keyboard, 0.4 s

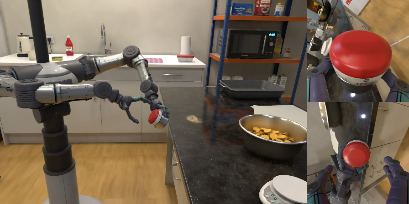R -35 324 793, 81 55 22, -52 84 -17, 75, tips 0 -43 96, 8 44 97, -8 44 97. L 37 370 815, 29 52 -80, -59 76 28, 54, tips 0 34 96, 8 -32 97, -8 -32 97. Camera 458, 1 34 94, 100 -2 0

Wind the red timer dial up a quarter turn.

R> d29 f18 w8 k1 e1 j1 x12 thumb 0 1 0 index 0 -5 0 middle 0 -5 0 L> x14
